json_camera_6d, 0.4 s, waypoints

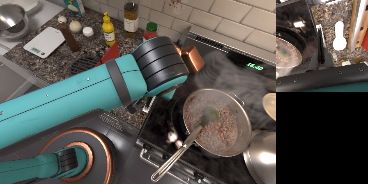R 54 -4 440, 8 17 98, -89 -43 15, 15. Camera 1512, 5 -43 -90
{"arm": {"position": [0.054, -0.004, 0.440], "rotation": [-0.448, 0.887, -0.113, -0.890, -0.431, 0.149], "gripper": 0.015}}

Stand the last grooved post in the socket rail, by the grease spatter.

{"arm": {"position": [0.053, -0.004, 0.442], "rotation": [-0.448, 0.887, -0.113, -0.890, -0.430, 0.151], "gripper": 0.000}}
